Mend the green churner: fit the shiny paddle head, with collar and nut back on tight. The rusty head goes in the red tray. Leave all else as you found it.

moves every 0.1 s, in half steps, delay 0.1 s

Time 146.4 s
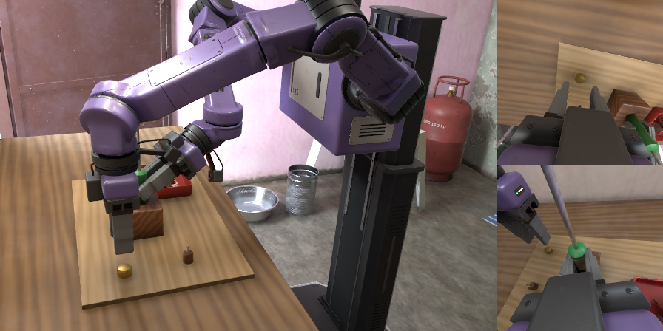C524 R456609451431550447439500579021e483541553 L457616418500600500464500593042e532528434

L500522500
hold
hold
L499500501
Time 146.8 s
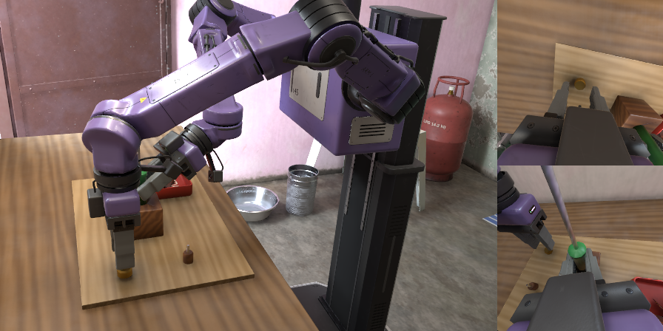C524 R456609451431550447439500579021e483541553 L457622418500600500464500593042e531530434

hold
hold
hold
L500512500
L501524501
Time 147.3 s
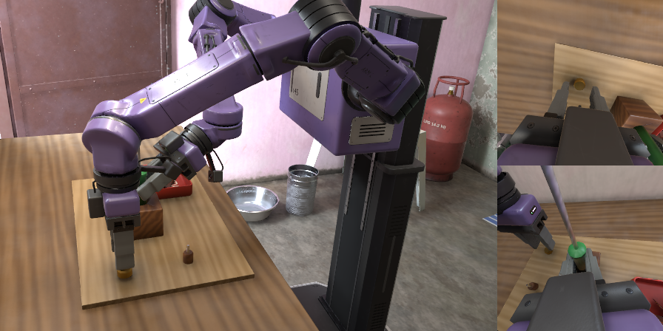C524 R456609451431550447439500579021e483541553 L457622418499600500464500593042e531530434

L501534501
L501532501
L500526500
L500518500
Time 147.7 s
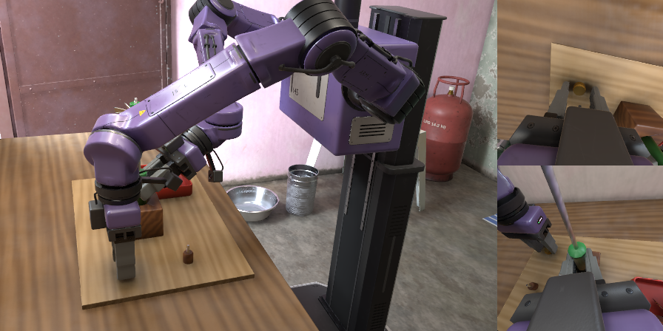C524 R456609451432550447439500579021e483541553 L457628418500600500464500593042e529532434

hold
hold
hold
L500500500500500500460
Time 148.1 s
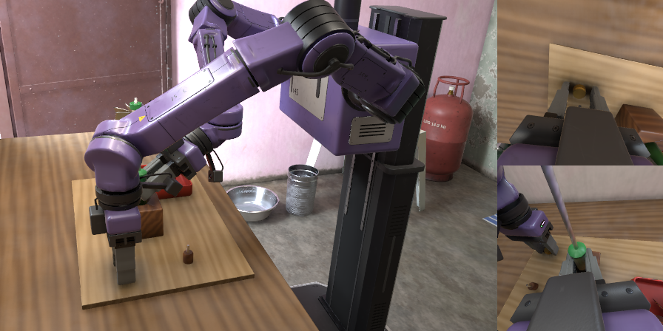C524 R456609451431550447439500579021e483541553 L457629418500600500464500593042e529533434

L500500500500500500460
L500500500500500500476
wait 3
L500488500
L500472500
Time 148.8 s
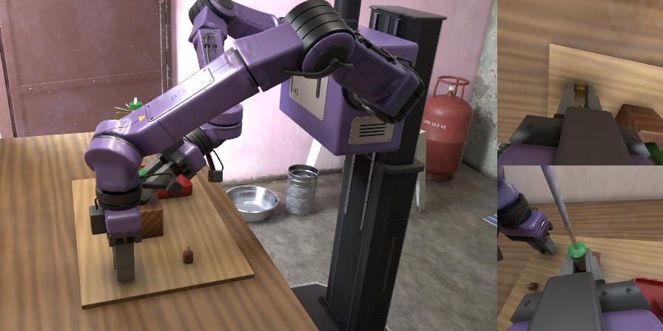C524 R456609451431550447439500579021e483541553 L457629418500600500464500593024e529533434

L500446500
L499422501
L500394500e527460505
L499376501e530458508
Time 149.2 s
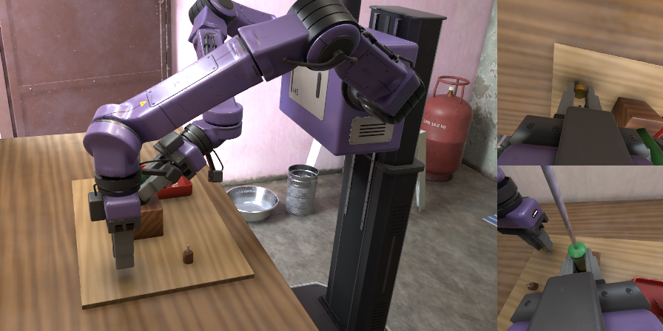C524 R456609451431550447439500579021e483541553 L457619418499600500464500593024e532527435

L500372500e528460509
L500378503
L500388506
L500394508501492499500
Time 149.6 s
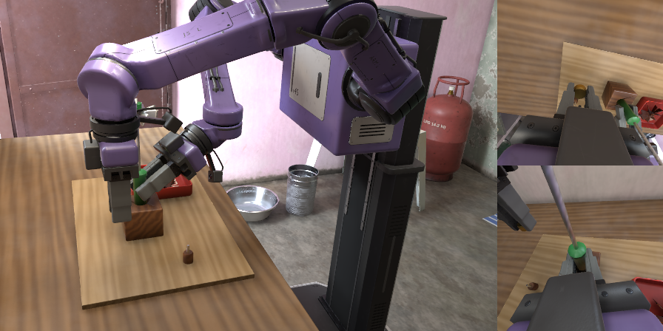C524 R456609451431550447439500579021e483541553 L457599418499600500464500593024e536521436

L498406513501458499500
L500416517501422499500
L500424523499398499500e496464548
L501428527499392499500e497466549
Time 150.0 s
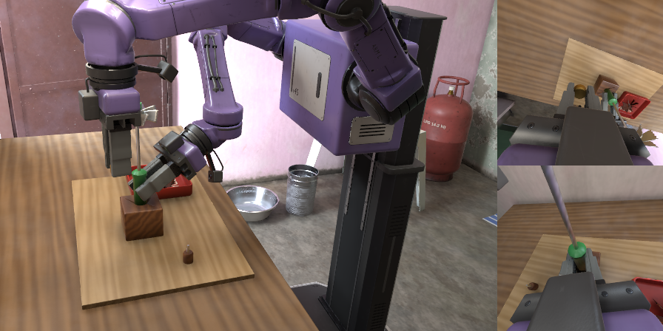C524 R456609451431550447439500579021e483541553 L457580421500600500438500578024e537514444

L501434533500396500500e497470549
L499440537500400500500e497472552
L499450542500404500500
L499456548500406500500
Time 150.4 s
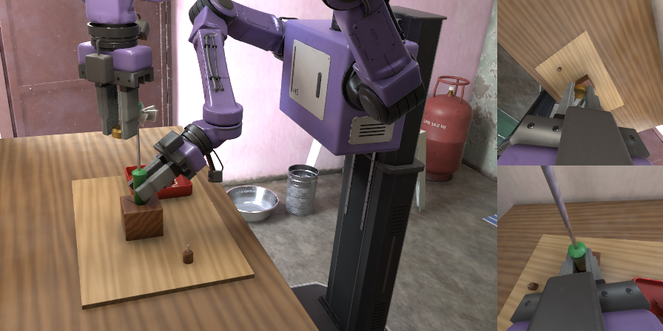C524 R456609451431550447439500579021e483541553 L457568427500600500403500525024e537508453

L500466555500408500500
L500472558500410500500
L502482559500410500500
L500490558500414500500
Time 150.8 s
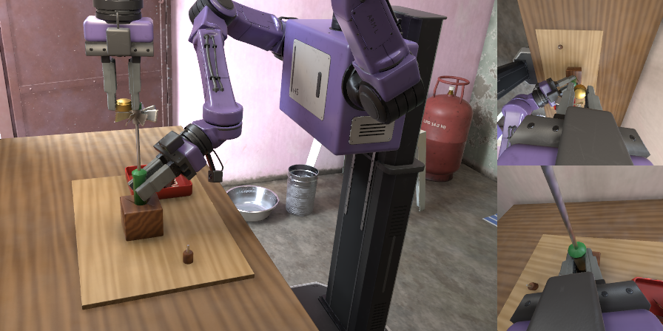C524 R456609451431550447439500579021e483541553 L457562436500600499405500468024e537504464

L500494550500428500500
L501498538501446499500
L499498525503464500500
L500502514500478500500
